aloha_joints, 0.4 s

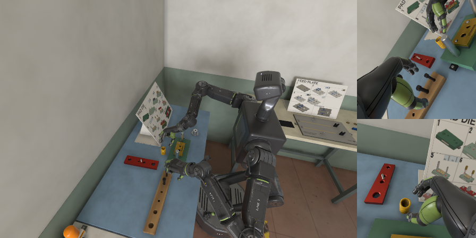R joints 93 20 -104 107 42 -69 125, 521 35 937, 16 41 -90, 96 -29 4, 47, tips 15 16 125, 24 78 126, 6 78 126, -10 40 66, -21 40 59. L joints 18 67 -13 135 56 -65 17, 427 254 969, 27 2 -96, -84 50 -22, 70, tips 15 -4 124, 23 -89 125, 6 -89 126, -10 -40 66, -22 -39 59. Torso joints 398. Base. Camera 363 718 1758, 10 -75 -66, -98 -18 6
[0.315, 1.176, -0.220, 2.357, 0.972, -1.128, 0.301, 0.73, 0.015, -0.004, 0.124, 0.023, -0.089, 0.125, 0.006, -0.089, 0.126, -0.010, -0.040, 0.066, -0.022, -0.039, 0.059, 1.627, 0.357, -1.812, 1.859, 0.731, -1.207, 2.188, 0.49, 0.015, 0.016, 0.125, 0.024, 0.078, 0.126, 0.006, 0.078, 0.126, -0.010, 0.040, 0.066, -0.021, 0.040, 0.059, 0.398, 0.000, 0.000, 0.000]

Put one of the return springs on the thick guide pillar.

[0.322, 1.175, -0.222, 2.360, 0.971, -1.135, 0.305, 0.73, 0.015, -0.005, 0.124, 0.023, -0.089, 0.125, 0.006, -0.089, 0.126, -0.010, -0.040, 0.066, -0.022, -0.039, 0.059, 1.622, 0.334, -1.814, 1.822, 0.756, -1.192, 2.212, 0.49, 0.015, 0.016, 0.125, 0.024, 0.077, 0.126, 0.006, 0.078, 0.126, -0.010, 0.040, 0.066, -0.021, 0.040, 0.059, 0.397, 0.000, 0.000, 0.000]
